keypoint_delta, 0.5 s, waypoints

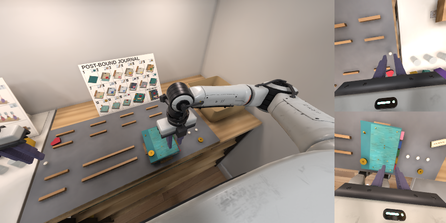R 31 448 233, 0 100 1, 92 0 40, 35. L -528 452 169, 0 100 0, -92 0 -40, 25. Base. Camera 527, 0 73 69, 100 0 0

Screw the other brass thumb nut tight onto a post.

R553502518528501471470500529 B500500500
